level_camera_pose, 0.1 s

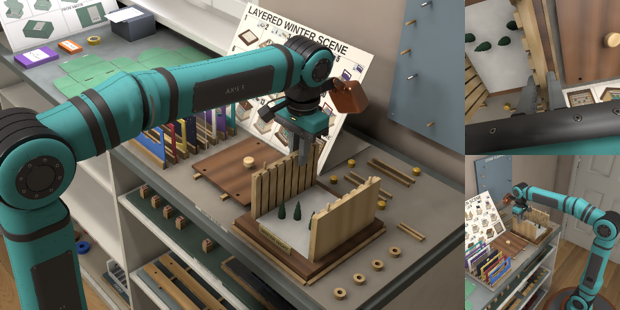R 135 742 1027, 0 100 0, -65 0 76, 15. Base. Camera 875, 0 58 81, 100 1 0
R534686507500600500435500576015 B500500500

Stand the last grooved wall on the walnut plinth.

R534686507500600500435500576026
